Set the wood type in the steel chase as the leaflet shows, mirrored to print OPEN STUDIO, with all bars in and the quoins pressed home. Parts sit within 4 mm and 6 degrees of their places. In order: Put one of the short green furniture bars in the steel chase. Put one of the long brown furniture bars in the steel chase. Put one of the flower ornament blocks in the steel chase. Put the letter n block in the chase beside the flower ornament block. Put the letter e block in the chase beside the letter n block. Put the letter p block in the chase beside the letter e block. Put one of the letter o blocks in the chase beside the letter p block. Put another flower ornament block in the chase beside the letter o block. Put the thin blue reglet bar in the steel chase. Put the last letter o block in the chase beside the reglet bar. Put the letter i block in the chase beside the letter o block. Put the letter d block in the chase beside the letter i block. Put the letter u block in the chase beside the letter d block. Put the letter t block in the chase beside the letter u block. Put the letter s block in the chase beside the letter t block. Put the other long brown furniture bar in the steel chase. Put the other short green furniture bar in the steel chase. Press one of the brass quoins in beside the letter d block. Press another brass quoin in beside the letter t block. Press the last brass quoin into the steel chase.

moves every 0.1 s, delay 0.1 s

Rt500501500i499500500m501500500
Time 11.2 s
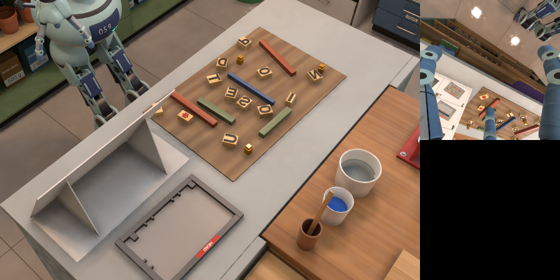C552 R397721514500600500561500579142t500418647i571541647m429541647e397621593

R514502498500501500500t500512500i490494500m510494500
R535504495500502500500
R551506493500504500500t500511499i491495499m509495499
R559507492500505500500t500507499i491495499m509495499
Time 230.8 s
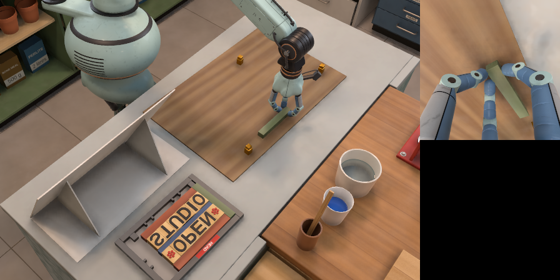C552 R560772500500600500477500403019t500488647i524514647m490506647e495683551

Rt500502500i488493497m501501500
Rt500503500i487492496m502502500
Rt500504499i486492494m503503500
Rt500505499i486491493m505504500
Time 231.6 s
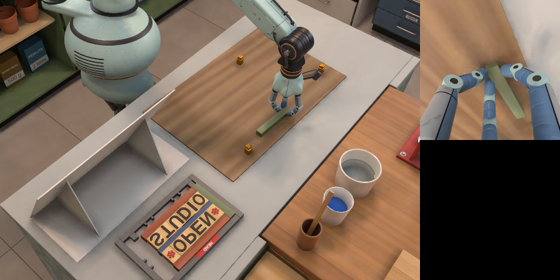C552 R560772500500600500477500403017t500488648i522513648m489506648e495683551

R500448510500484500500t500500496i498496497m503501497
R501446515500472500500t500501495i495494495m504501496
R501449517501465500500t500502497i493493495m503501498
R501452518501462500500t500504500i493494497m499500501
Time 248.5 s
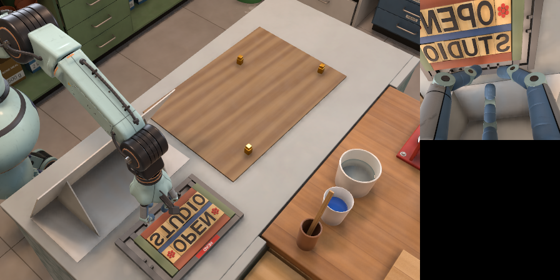C552 R468753399500600501402500482025t500480648i518510646m482510646e406663451

hold
hold
hold
B501500503
B505499510
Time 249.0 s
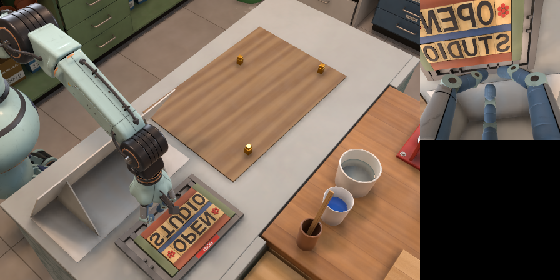C552 R469753399500600501402500482020t500488647i519511646m482511646e406663451

B509497521
B513496533
B518495544
B522494553
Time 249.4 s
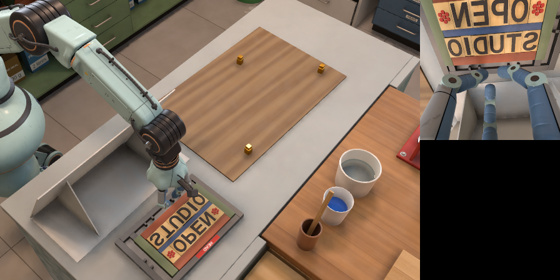C552 R480753412500600501403500475020t500488647i519511646m482511646e411663457

B525493561
B527492568
B529492573
B531492576
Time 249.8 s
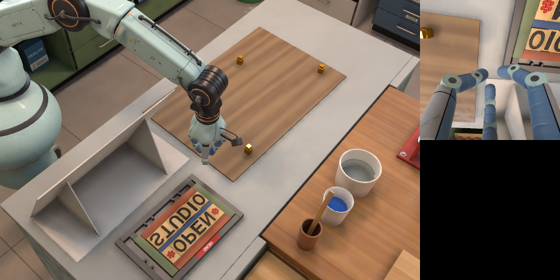C552 R503753447500600501410500457020t500488647i519511646m482511646e427663478

B532492578
B532492579
B530492575
B528492570
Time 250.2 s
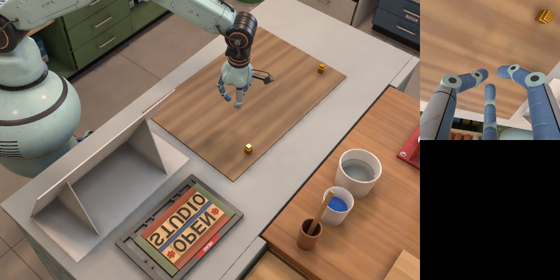C552 R523753497500600500423500436020t500488647i519511646m482511646e441663508

B526493564
B523494558
B520494550
B516495540
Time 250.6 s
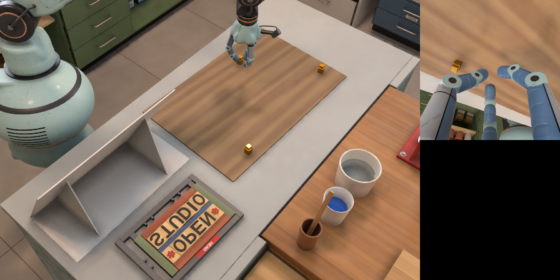C552 R529753539500600500436500423020t500488647i519511646m482511646e447663536

B512496531
B507498518
B503499508
hold
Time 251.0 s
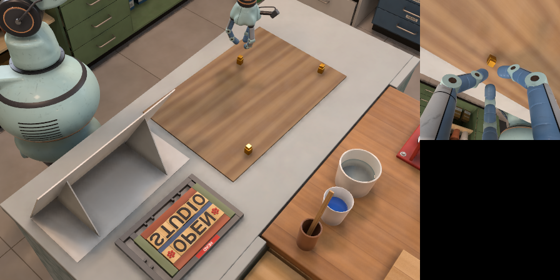C552 R529753557500600500443500418020t500488647i519511646m482511646e447663549

hold
hold
hold
R498511502500499500500
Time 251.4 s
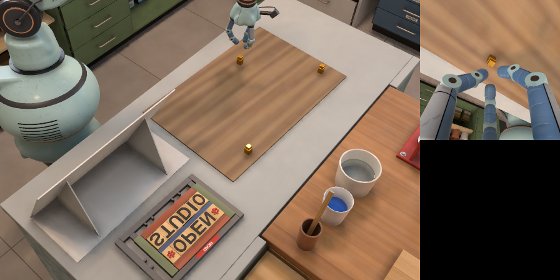C552 R529753556500600501443500418020t500488647i519511646m482511646e447663549

R497522503499498500500
R498526503
R499526501500499499500
R500522500
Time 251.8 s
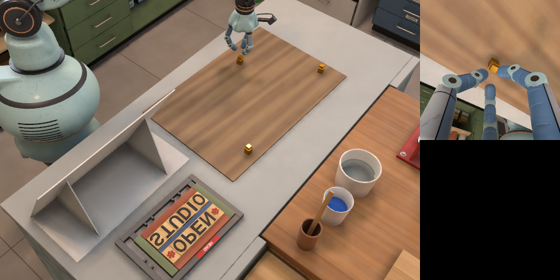C552 R528762558500600500444499417020t500488647i519511646m482511646e449665550

R500517500
R501509500
hold
hold
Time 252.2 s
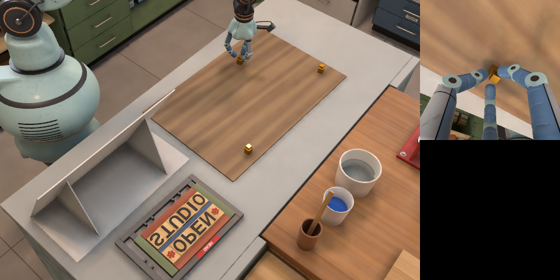C552 R528769558500600500444500417020t500488647i519511646m482511646e450668551

hold
hold
hold
R499500499
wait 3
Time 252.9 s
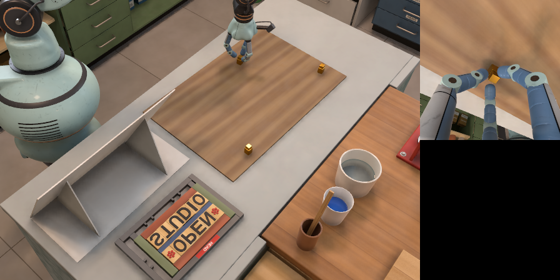C552 R528768557500600500444500417020t500488647i519511646m482511646e450668551

Rt500506499i492495500m508495500
hold
hold
Ri494497499m505497499
Rt500503498i491496498m507496498
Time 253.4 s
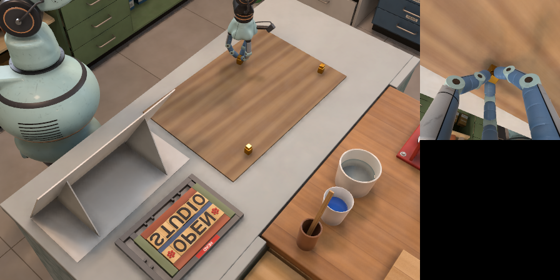C552 R528768557500600500444500417009t500492647i514507648m487507647e450668551

Rt500504498i488495497m509495498
Rt500505496i486495495m511495496
Rt500507496i483494493m513495495
Ri482494490m515495492
Rt500508496i483495491m515496492
